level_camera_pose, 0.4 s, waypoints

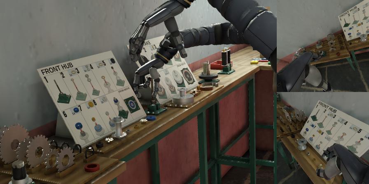R 2 377 1634, -5 95 -29, -99 0 16, 26, tips 15 17 124, 16 73 125, 6 44 74, -10 40 66, -21 40 59. L 41 163 1134, 0 100 0, 99 0 -13, 96, tips 15 12 123, 21 -106 124, 4 -106 125, -13 -107 122, -28 -104 102. Base. Camera 1353, -2 22 98, 100 7 0
R501594658495595471401500516026t500500500i500500500m500500500r500500500l500500500 L510541534500600500599500487096t500500500i500500500m500500500r500500500l500500500 B500500500

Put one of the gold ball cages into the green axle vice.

R499611665494593463401500517027i500502500m500500501 L510541533
